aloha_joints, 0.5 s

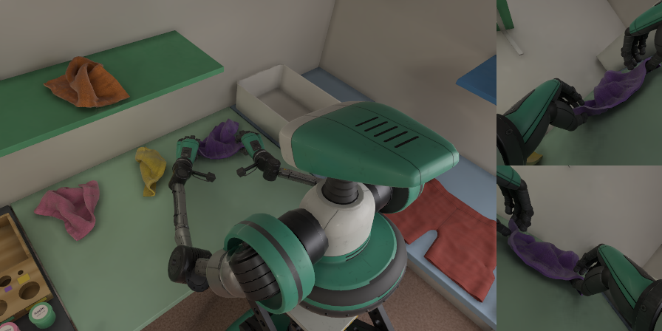R joints 17 30 -33 106 -47 -52 78, 598 -208 29, 68 -17 -71, 69 -18 70, 12, tips 15 33 124, 21 59 125, 4 61 125, -13 60 122, -28 62 109. L joints 45 11 -41 65 99 -17 -68, 672 -55 31, 49 -52 -70, -50 49 -71, 14, tips 16 -32 124, 21 -62 125, 4 -61 125, -13 -60 122, -28 -61 109. Torso joints 214. Base. Camera -160 515 1015, 48 -50 -72, -65 -76 9
[0.792, 0.200, -0.723, 1.137, 1.724, -0.289, -1.192, 0.15, 0.016, -0.032, 0.124, 0.021, -0.062, 0.125, 0.004, -0.061, 0.125, -0.013, -0.060, 0.122, -0.028, -0.061, 0.109, 0.297, 0.532, -0.582, 1.844, -0.812, -0.908, 1.368, 0.13, 0.015, 0.033, 0.124, 0.021, 0.059, 0.125, 0.004, 0.061, 0.125, -0.013, 0.060, 0.122, -0.028, 0.062, 0.109, 0.214, 0.000, 0.000, 0.000]

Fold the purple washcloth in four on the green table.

[0.781, 0.209, -0.721, 1.151, 1.722, -0.289, -1.191, 0.00, 0.015, -0.039, 0.124, 0.021, -0.054, 0.125, 0.004, -0.051, 0.125, -0.013, -0.050, 0.122, -0.028, -0.053, 0.109, 0.285, 0.534, -0.582, 1.852, -0.819, -0.910, 1.373, 0.02, 0.015, 0.038, 0.124, 0.021, 0.052, 0.125, 0.004, 0.054, 0.125, -0.013, 0.049, 0.122, -0.028, 0.051, 0.110, 0.214, 0.000, 0.000, 0.000]
